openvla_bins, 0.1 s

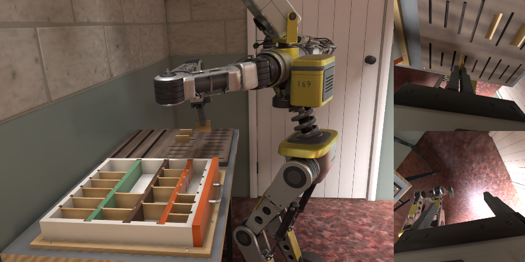R 368 -299 1705, 6 95 30, 58 -28 77, 110. L 24 -32 1278, 16 95 28, 16 -31 94, 5. Base. Camera 455, -6 -95 -30

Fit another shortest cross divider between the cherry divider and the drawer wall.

128 128 128 128 128 128 255 117 133 114 128 128 128 0 128 128 128
